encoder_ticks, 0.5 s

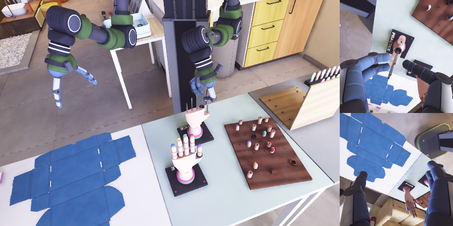R joints 3 14 115 -11 -91 -167, 565 -269 353, 0 0 -100, -94 35 0, 126, tips 0 -75 146, 12 74 147, -12 74 147. L joints -18 -11 123 -29 -95 -123, 396 157 229, -9 -10 -99, 69 71 -13, 23, tips 0 21 129, 12 -20 131, -12 -20 131. Torso joints 800. Base. Camera 1031 237 792, -67 -24 -71, -24 97 -10
2084,2211,3359,1921,1013,148,126,0,-75,146,12,74,147,-12,74,147,1843,1927,3444,1718,961,649,23,0,21,129,12,-20,131,-12,-20,131,800,0,0,2048

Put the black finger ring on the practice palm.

2084,2211,3359,1921,1013,148,126,0,-75,146,12,74,147,-12,74,147,1993,1905,3452,1738,1001,605,23,0,21,129,12,-19,131,-12,-19,131,800,0,0,2048
